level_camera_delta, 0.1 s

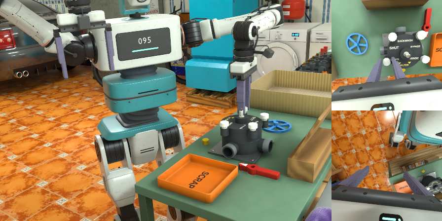R -247 221 1021, 0 100 0, 92 0 40, 128. L 235 413 1118, 0 100 0, -52 0 -85, 35. Camera 528, -2 34 94, 100 7 0

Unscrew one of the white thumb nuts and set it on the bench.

R500500500500500500500 L500500500499553500500
